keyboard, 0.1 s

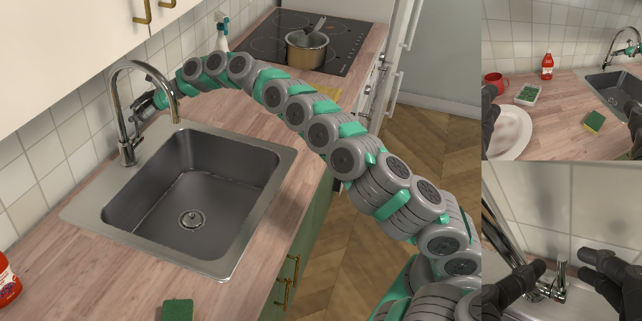R -315 704 1052, -84 54 3, 4 0 100, 32, tips 0 -25 145, 12 24 147, -12 24 146. L -122 501 151, -60 29 74, 76 -9 65, 126, tips 0 75 145, 12 -74 147, -12 -74 147. Camera 1754, 0 64 76, 100 0 0

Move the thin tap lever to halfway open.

R> x9
